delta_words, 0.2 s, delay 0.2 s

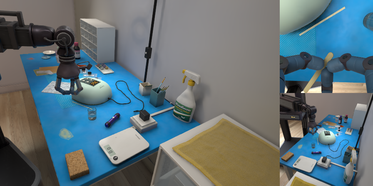R -259 419 661, 0 100 1, 12 1 -99, 5, tips 0 -12 132, 8 5 130, -7 5 130. Camera 1170, 5 50 86, 99 -11 0

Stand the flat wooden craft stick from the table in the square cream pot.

R up 12 close 3t500502498i499499499m500498499
